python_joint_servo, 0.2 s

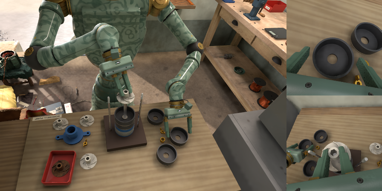R joints 78 18 -62 109 75 -112 -88, 553 -4 290, 67 24 -71, 32 -95 -1, 20. L joints 55 41 -67 90 38 -64 -103, 629 243 51, 71 0 -70, 0 -100 0, 102. Torso joints 328. Base. Camera 998 -91 782, -63 22 -74, 23 97 10
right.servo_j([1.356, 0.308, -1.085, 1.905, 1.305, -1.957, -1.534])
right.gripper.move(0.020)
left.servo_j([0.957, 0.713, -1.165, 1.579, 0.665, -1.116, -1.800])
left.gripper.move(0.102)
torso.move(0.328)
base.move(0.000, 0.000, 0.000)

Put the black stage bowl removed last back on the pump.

right.servo_j([1.266, 0.326, -1.133, 1.904, 1.169, -1.861, -1.575])
right.gripper.move(0.000)
left.servo_j([0.949, 0.684, -1.175, 1.506, 0.627, -1.047, -1.818])
